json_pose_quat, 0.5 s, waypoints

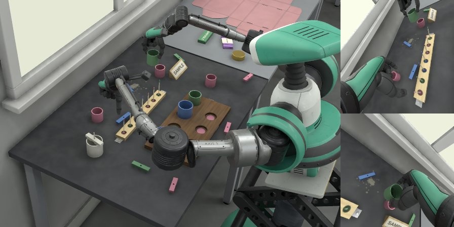R 687 -188 130, 1 0 -100, 100 -1 1, 29, tips 15 16 124, 15 74 125, 6 44 65, -10 40 58, -21 40 53. L 650 142 115, -1 -1 -100, -69 72 0, 46, tips 16 -5 125, 15 -89 126, 6 -43 74, -10 -41 65, -22 -40 59. Base. Camera -68 1248 1191, 32 -69 -65, -88 -46 7
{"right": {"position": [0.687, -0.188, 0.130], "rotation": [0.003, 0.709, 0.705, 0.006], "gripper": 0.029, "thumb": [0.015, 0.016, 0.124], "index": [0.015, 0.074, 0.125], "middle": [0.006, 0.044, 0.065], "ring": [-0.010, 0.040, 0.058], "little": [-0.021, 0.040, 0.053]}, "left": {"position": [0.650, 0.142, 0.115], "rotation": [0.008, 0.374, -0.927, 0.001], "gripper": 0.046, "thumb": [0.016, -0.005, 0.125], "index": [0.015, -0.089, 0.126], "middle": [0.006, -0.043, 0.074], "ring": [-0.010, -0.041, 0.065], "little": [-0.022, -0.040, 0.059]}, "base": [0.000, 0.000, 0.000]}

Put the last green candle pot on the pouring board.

{"right": {"position": [0.586, -0.083, 0.151], "rotation": [-0.003, 0.709, 0.706, 0.002], "gripper": 0.014, "thumb": [0.016, 0.028, 0.122], "index": [0.016, 0.062, 0.123], "middle": [0.006, 0.045, 0.062], "ring": [-0.010, 0.041, 0.057], "little": [-0.021, 0.041, 0.051]}, "left": {"position": [0.737, 0.145, 0.066], "rotation": [0.000, 0.423, -0.906, 0.000], "little": [-0.021, -0.040, 0.059]}}
